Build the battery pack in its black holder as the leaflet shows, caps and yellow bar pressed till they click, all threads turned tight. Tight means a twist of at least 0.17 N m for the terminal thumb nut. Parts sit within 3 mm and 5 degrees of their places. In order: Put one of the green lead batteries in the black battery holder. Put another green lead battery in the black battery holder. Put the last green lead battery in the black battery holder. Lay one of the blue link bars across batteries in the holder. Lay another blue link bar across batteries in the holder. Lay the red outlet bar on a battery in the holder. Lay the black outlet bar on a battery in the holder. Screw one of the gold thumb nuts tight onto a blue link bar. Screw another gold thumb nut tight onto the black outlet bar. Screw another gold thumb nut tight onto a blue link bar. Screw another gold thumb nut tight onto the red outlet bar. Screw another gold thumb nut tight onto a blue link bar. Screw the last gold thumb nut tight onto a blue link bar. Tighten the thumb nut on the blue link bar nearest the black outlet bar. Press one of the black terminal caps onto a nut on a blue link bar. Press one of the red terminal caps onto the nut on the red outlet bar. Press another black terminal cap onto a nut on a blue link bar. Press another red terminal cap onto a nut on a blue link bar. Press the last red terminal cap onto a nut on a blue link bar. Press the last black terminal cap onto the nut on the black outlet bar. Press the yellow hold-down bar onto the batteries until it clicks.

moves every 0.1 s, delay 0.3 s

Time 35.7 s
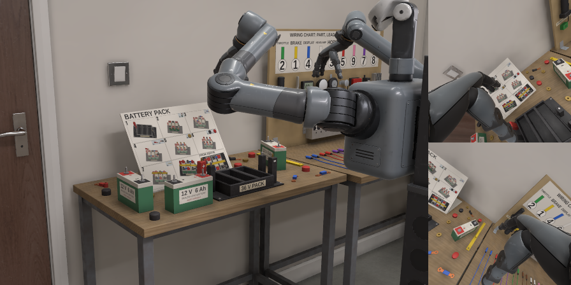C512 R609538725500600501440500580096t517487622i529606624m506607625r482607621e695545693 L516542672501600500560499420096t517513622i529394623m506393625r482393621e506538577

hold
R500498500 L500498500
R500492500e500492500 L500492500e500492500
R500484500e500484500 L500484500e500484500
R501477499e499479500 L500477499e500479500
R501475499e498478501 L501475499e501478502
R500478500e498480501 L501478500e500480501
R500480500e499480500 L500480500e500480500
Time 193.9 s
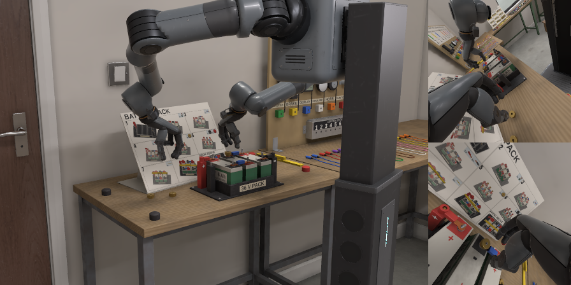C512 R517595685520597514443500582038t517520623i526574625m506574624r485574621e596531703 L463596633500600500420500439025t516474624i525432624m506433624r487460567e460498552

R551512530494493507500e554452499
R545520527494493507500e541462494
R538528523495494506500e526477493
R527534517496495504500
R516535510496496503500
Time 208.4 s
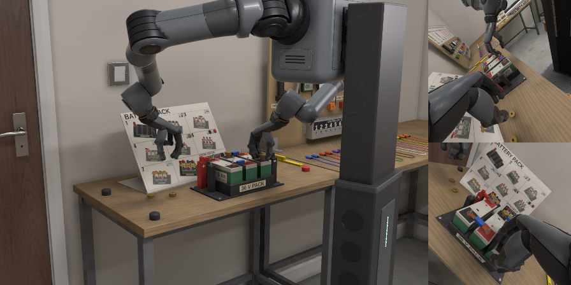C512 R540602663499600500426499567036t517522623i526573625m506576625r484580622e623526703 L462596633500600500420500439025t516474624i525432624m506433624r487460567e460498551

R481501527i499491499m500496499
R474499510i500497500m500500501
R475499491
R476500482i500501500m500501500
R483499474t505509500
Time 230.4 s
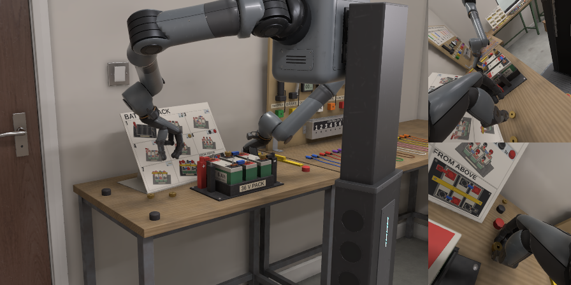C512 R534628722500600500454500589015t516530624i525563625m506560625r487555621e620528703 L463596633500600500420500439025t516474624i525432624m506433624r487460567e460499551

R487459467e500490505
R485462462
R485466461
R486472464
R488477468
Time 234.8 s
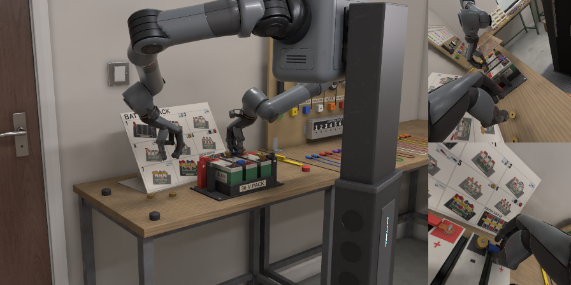C512 R517602687500600500454500589026t516525624i525568625m506566625r486568623e610532702 L463596634500600499420500440025t516474624i525432624m506433624r487460567e460498552

R534501517r501492498
R517502526i500497499m500489498r500495500
R496501533i499492499m500493499r500497501 L502499500
R481499522m500499500
R476500504i500499500
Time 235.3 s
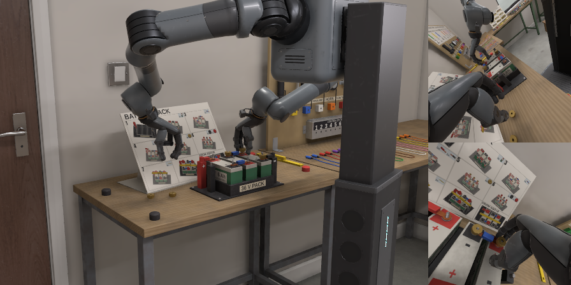C512 R527602688499600500453500588042t517521624i527580626m506577625r485576619e619527704 L462596633500600500421500439025t516474624i525432624m506433624r487460567e460498551

R472500490i500501500e475512498 L498501499
R471499481t506505500i500501500m500501500
R482498469t508511499
R500500462t506510499 L498501499
R517500479t502504499
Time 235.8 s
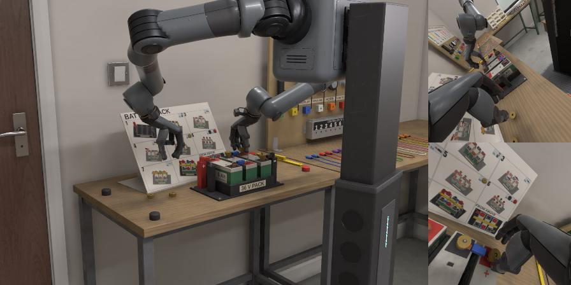C512 R521603695501600499454501589044t510512624i526572625m506572625r485573620e614528704 L463596634500600500420500440025t516474624i525432624m506433624r487460567e460498552

R530500501t499500500e523489504 L502499501
R537502513t498498500e529481508
R534501516r501490499e527480507 L503498501
R517502525i500498500m500490498r500496500
R496501533i499492499r500499500
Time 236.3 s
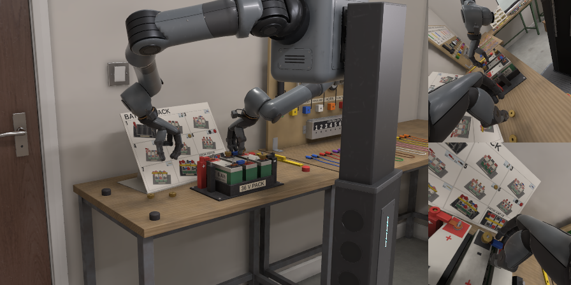C512 R521602685499600501453499588035t518523623i526574625m506575625r484581621e613531702 L462596633500600500421500439025t516474624i525432624m506433624r487460567e460498551

R481499522m500499500r500501500
R476500504i500499500
R473500491
R471499481e473515495
R481499469t509511501i500501500e478516493 L498501498
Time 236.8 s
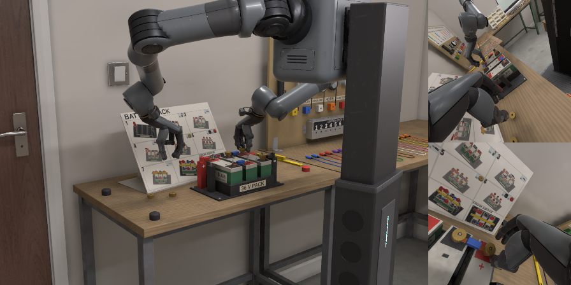C512 R525602697500600500454500589036t516520623i526572624m506572624r485572621e618525705 L463595633500600500420500440025t516474624i525432624m506433624r487460567e460498552

R499501462t506510500e491515491
R518500478t502504500e510504496 L500500500
R530499501t499500500e524490503 L503498501
R538501512t498498500e530483505
R534501516i500499500r501490499e528481505 L503498501
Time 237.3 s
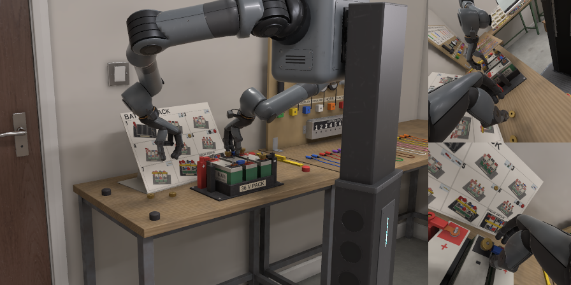C512 R516602685500600500454500589035t518521624i526573625m506573624r485573621e608533702 L462596633500600500420500439025t516474624i525432624m506433624r487460567e460499551

R517502526m500490498r500497500e514483506 L502499500
R495502533i499492500e499489507
R481500522m500499500r500501500
R476500504i500499500m500501500r500501500 L498501500
R473499491
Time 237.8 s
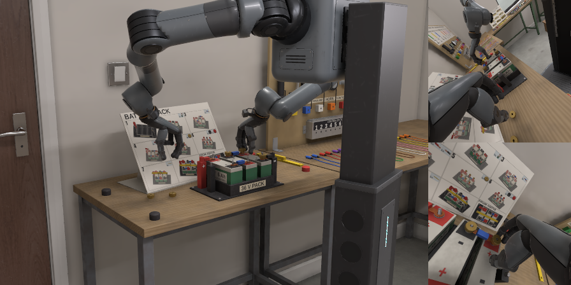C512 R529602692500600500453500588037t517521624i526576625m506573625r485572621e619525705 L463596634500600500420500439025t516474624i525432624m506433624r487460567e460498552

R471498481t506505500i500501500
R481498468t509511500e479517492 L498500498
R499500462t505509500e491514491
R517501478t502504500e509503496
R530500501t499500500e523490503 L502499501
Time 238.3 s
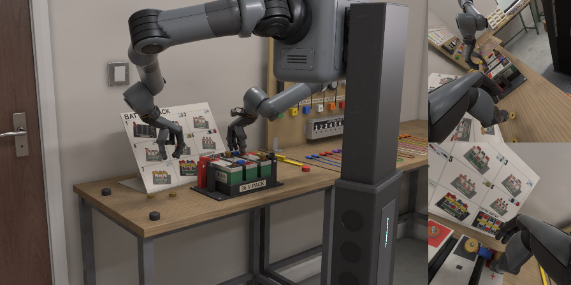C512 R518602693500600500454500589042t514515624i526572625m506573624r485573621e611529704 L464596634500600500420500440025t516474624i525432624m506433624r487460567e460498552

R538502513e530483506
R536501513t499498500m500498500r501490499e529482505 L504499501
R526502507m500490499r500497500 L503499500
Ri499490499m500494499
R504501498i499487498m500499500r500501500
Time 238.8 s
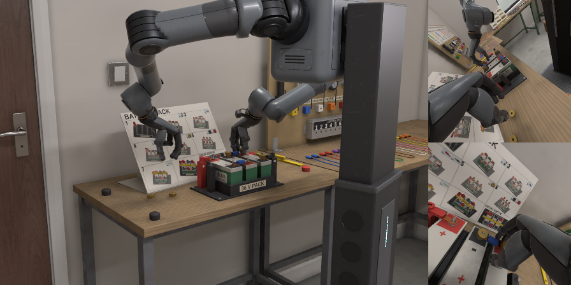C512 R524602687499600501453499588040t517522624i526575625m506581626r485575621e615528704 L462596633500600500421500439025t516474624i525432624m506433624r487460567e460498551

Ri499486498r500501500
R500501497i499485498 L499500498
R498500501i499485498 L500499498
R491500517i499484498
R482500526i499486498
